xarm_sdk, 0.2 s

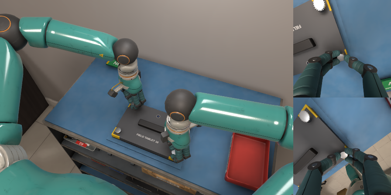R 359 -99 53, 0 0 -100, -64 -77 0, 8, tips 0 -12 145, 12 14 146, -12 14 146. L 474 98 53, 1 0 -100, 39 92 0, 8, tips 0 13 145, 12 -13 146, -12 -12 146. Base. Camera 64 -163 700, 55 27 -79, 41 -91 -4
right.set_servo_cartesian([358.8, -98.6, 53.1, 179.9, 0.2, -39.8])
right.set_gripper_position(57)
right.move_thumb(0.0, -11.7, 144.8)
right.move_index(11.5, 13.8, 145.7)
right.move_middle(-11.5, 13.9, 146.0)
left.set_servo_cartesian([474.1, 98.2, 53.4, 180.0, 0.3, 157.0])
left.set_gripper_position(56)
left.move_thumb(0.0, 12.9, 145.1)
left.move_index(11.5, -12.7, 146.5)
left.move_middle(-11.5, -12.2, 146.0)
base.move(0.0, 0.0, 0.0)

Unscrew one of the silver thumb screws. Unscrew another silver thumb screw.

right.set_servo_cartesian([357.7, -98.3, 54.1, 179.9, 0.2, -19.1])
right.set_gripper_position(0)
right.move_thumb(0.0, 1.9, 138.6)
right.move_index(11.5, 4.7, 142.0)
right.move_middle(-11.5, 3.9, 142.1)
left.set_servo_cartesian([473.1, 98.0, 53.9, 180.4, 0.5, 177.6])
left.set_gripper_position(0)
left.move_thumb(0.0, -1.6, 138.2)
left.move_index(11.5, -0.6, 141.6)
left.move_middle(-11.5, -0.7, 141.2)
base.move(0.1, 0.1, 0.0)
